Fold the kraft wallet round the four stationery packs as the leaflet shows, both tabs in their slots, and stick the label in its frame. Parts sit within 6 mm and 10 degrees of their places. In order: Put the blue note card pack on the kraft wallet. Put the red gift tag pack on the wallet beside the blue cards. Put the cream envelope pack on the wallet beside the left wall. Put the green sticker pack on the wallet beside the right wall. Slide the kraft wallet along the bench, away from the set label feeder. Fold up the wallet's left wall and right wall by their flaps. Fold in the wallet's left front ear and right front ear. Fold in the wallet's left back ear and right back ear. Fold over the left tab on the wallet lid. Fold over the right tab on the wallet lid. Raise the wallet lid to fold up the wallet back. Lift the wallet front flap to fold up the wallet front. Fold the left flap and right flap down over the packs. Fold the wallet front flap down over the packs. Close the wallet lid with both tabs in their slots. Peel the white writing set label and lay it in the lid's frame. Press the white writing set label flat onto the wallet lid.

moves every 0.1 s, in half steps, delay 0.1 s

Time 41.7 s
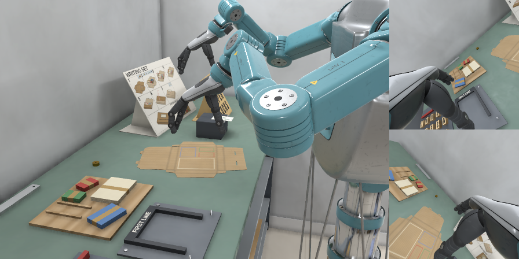C520 R501569563500600500401500517096t515488623i521606624m504606625e576559595 L501585466500600500599500483096t515512623i521394624m504394625e535554391

hold
B500500496
B500500484
B500499469
B501498456
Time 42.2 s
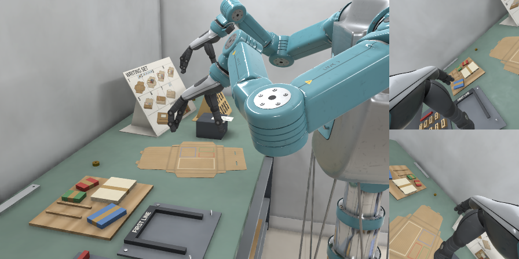C520 R504569567500600500402500520096t515488623i521606624m504606625e579559596 L501585469500600500598500480096t515512623i521394624m504394625e533554392

B501498445
B500498436
B500498432
B501498431
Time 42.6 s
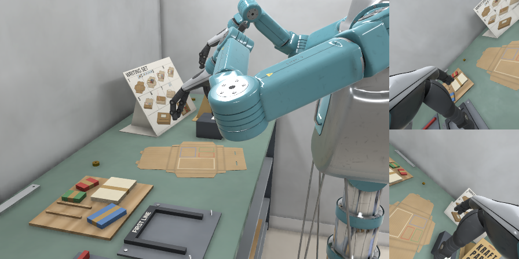C520 R521569587500600500407500537096t515488623i521606624m504606625e598559602 L501585492500600500593500463096t515512623i521394624m504394625e519554408

B501498434
B500498440
B500499449
B500499460
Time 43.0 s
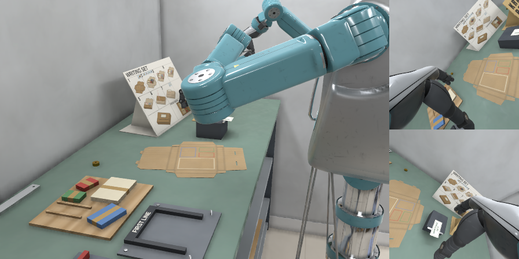C520 R544570604500600500416500555096t515488623i521606624m504606625e624559604 L505585515500600500584500445096t515512623i521394624m504394625e507554431

B500499474
B500500489
hold
hold
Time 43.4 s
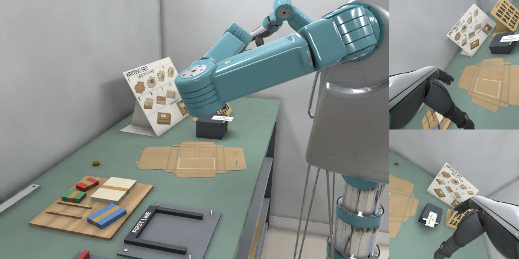C520 R553570609500600500420500560096t515488623i521606624m504606625e634559603 L508585523500600500580500440096t515512623i521394624m504394625e503554441

hold
hold
hold
R500506500 L500506500e503512501
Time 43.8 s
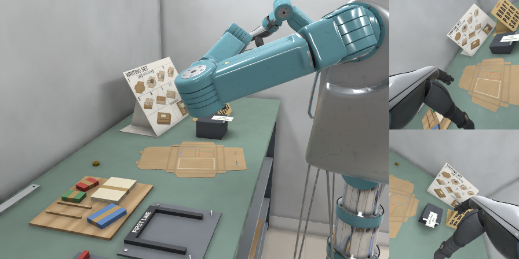C520 R553569609500600500420500560096t515488623i521606624m504606625e634559603 L508585522500600500580500440096t515512623i521394624m504394625e503554440

R500516500e497520499 L500516500e506532504
R500526500e495534498 L500526500e506548504
R498536501e494542500 L498536501e507558506
R498546501e496548500 L498546501e506564504
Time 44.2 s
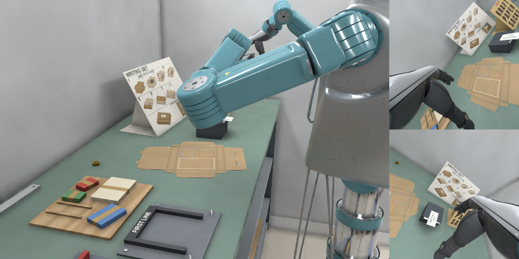C520 R553574609500600500420500560096t515488623i521606624m504606625e634563603 L508589522500600500580500440096t515512623i521394624m504394625e504560441

R500554500e499554498 L500554500e508568504
R500548500e498550501 L500548500e504562505
R500544500e494548502 L500544500e502558506
R500542500e494546502 L500542500e500556506
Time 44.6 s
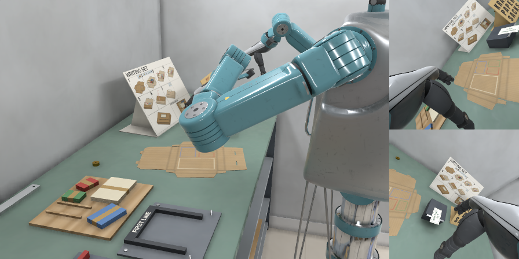C520 R552585609500600500420500560096t515488623i521606624m504606625e633574602 L508600522500600500580500440096t515512623i521394624m504394625e505574442

R500544500e495546504 L500544500e500556506
R501542502e495546504 L500544500e500556506
R500542500e495548504 L500544500e500556506
R500544500499500498500e495548504 L500544500e501556508
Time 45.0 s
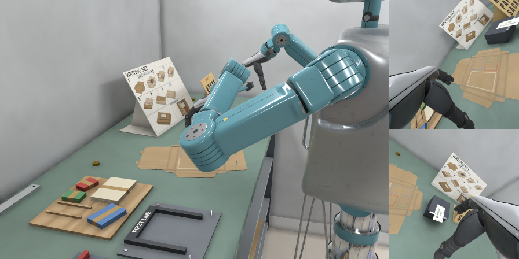C520 R552594609500600500420500560096t515488623i521606624m504606625e633584603 L508610522500600500580500440096t515512623i521394624m504394625e505587443

R500544500e495548504 L500544500e501556508
R498540501e493546505 L500538500499500498500e499552509
R498538501e495546504 L500538500e497552510
R500542500e496546506 L500542500e499554509
